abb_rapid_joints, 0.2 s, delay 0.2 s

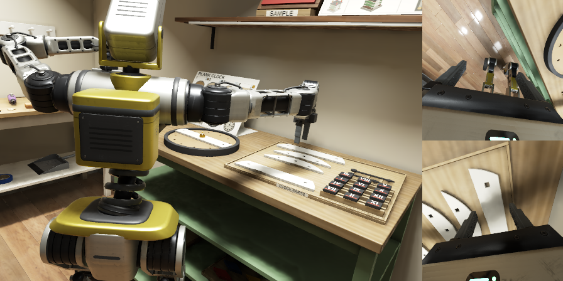R joints 92 65 -88 46 -92 93 -71, 458 -597 63, 0 0 -100, 78 -62 0, 70. L joints 114 47 -91 117 -68 97 -109, 360 162 171, 0 0 -100, 0 -100 0, 110. Torso joints 344. Base. Camera -744 -204 388, 96 -2 -29, 1 -100 8
T_ROB_R: MoveAbsJ [92.2,65.4,-87.9,46.4,-92.1,93.4,-70.7], vmax, fine, tool0;
T_ROB_R: g_MoveTo 70.3;
T_ROB_L: MoveAbsJ [113.9,46.9,-91.0,116.6,-67.9,97.2,-108.9], vmax, fine, tool0;
T_ROB_L: g_MoveTo 110.0;
Set_torso [344.4];
Set_base [0.0,0.0,0.0];

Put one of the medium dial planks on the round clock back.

T_ROB_R: MoveAbsJ [89.9,69.0,-87.7,43.8,-91.6,91.3,-76.8], vmax, fine, tool0;
